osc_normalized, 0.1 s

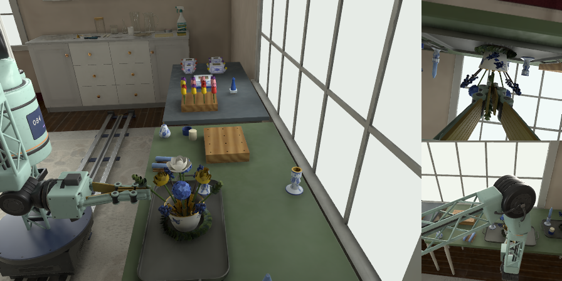R 680 -569 132, 100 1 -5, -1 100 0, 4. Base. Camera 849 -1296 689, 4 88 -48, 100 -6 -3

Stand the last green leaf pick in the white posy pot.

[0.002, 0.001, -0.004, -0.009, 0.022, 0.000, 1.00, 0.000, 0.000, 0.000]
